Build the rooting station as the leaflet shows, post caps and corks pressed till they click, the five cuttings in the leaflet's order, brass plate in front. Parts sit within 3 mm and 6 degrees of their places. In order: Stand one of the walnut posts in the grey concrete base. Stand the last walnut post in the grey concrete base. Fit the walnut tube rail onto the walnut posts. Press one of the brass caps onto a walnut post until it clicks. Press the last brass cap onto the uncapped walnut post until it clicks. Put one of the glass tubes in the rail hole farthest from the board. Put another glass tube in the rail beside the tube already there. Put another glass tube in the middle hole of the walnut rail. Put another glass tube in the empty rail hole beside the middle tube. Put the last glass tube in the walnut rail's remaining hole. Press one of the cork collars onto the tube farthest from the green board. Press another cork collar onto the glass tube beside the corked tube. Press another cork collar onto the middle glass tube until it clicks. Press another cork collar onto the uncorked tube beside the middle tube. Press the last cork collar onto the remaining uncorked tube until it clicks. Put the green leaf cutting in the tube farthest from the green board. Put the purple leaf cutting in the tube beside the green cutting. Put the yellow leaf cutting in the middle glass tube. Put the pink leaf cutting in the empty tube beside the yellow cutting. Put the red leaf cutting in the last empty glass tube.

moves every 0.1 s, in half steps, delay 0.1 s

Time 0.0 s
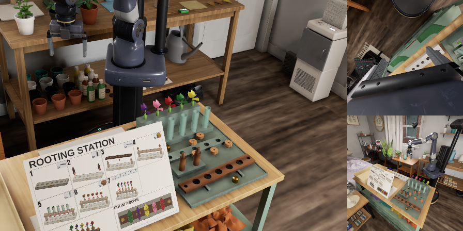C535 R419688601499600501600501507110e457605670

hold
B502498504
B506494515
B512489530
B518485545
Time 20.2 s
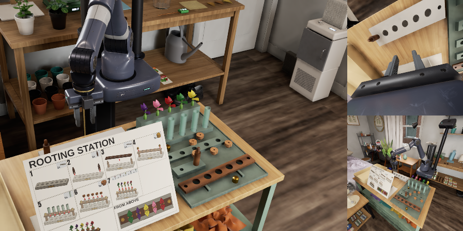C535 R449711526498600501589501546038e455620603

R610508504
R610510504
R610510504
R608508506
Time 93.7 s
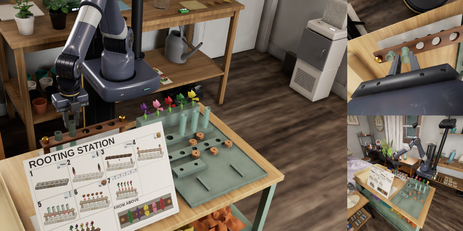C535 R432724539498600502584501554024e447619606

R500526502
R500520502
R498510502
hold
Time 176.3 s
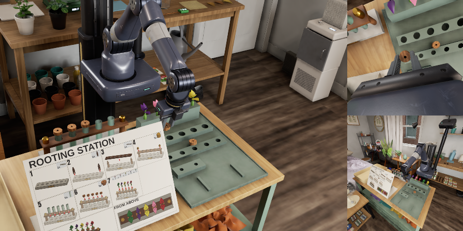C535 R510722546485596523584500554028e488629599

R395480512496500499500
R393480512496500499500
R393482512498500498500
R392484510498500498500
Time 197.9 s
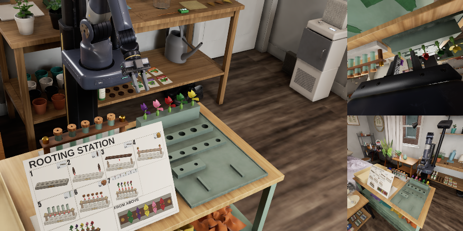C535 R491725606537568437586501551030e450606661

R583512530472494486500
R582512524473496484500
R579514516475496483500
R569516504482498487500
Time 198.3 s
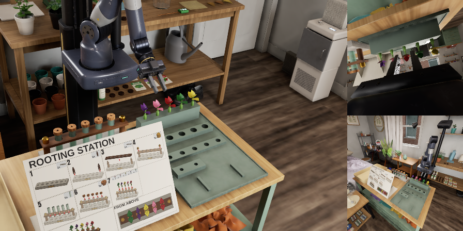C535 R510727612546550427584502554030e474615659

R556518494488500490500
R536514484493500493500
R521512481
R508506485
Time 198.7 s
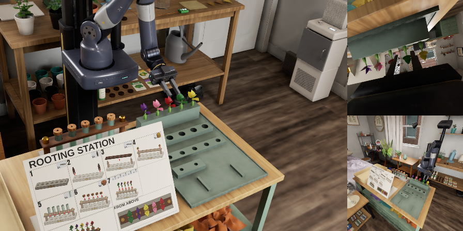C535 R522731611550538422584501554030e488625658

hold
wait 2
R498498500
hold
R496498501
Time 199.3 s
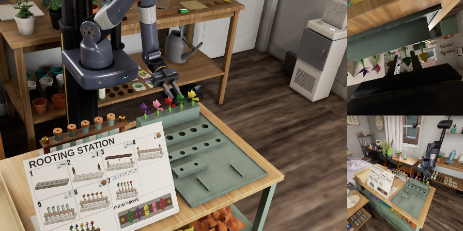C535 R524732609550538422584501555030e489626657

hold
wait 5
R506500485
R512502470500502498500
R516508461
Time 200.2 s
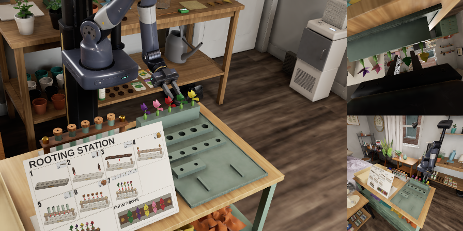C535 R524732608550538422584501555030e489626656

R521514463
R518514469
R513510478
hold
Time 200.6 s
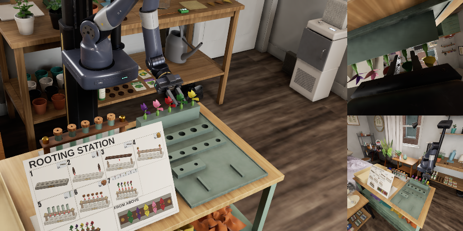C535 R529734601550537422584500554030e490629651

R499500496
hold
hold
R498500500500500500470
hold
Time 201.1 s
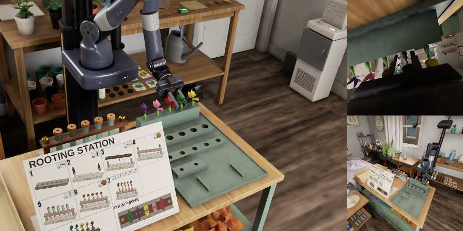C535 R529735599550537422584500554030e490630649

hold
hold
R498498500
hold
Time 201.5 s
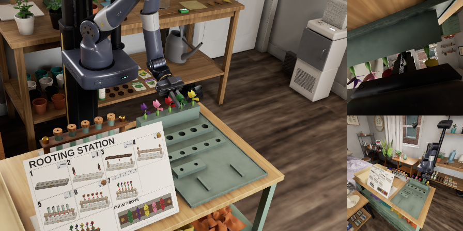C535 R529735599550537422584500554012e491630649

hold
hold
R498482500
R500460500
R500436500
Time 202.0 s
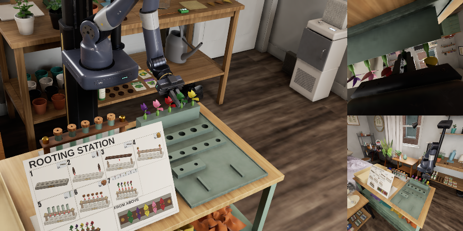C535 R529732599550537422584500554011e490629650

R498416500
R496400503
R494392503
R487402508
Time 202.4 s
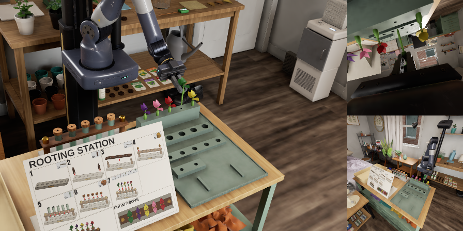C535 R529714599550537422584500554011e475616657

R478416513
R466438519
R457460523
R448480516
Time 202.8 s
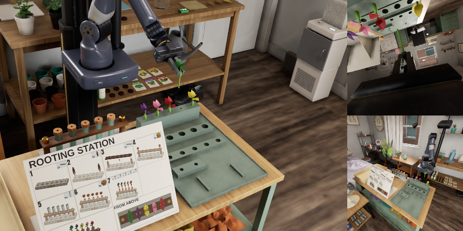C535 R524698603550537422584500554011e456606667

R438492505
R425498487
R418498468
R421498457
